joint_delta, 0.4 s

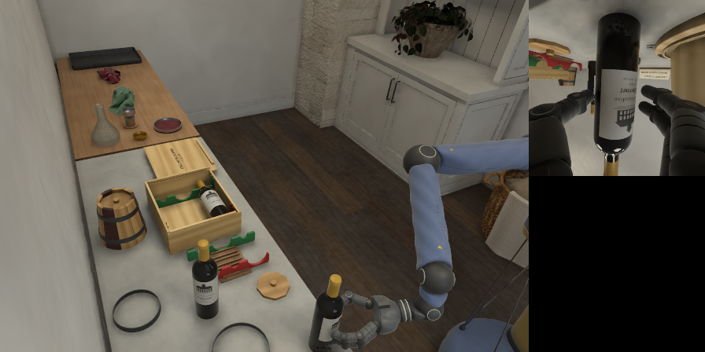R joints 90 3 -106 83 -56 -74 71, 1009 183 125, 97 -7 -24, 7 100 0, 78, tips 0 -51 177, 15 50 178, -15 50 178. Torso joints 618. Base. Camera 1334 805 1101, -12 -80 -59, -99 11 5

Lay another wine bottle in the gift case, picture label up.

R518494470484530535497483t500514498i500489499m500489499 T499 B500500500
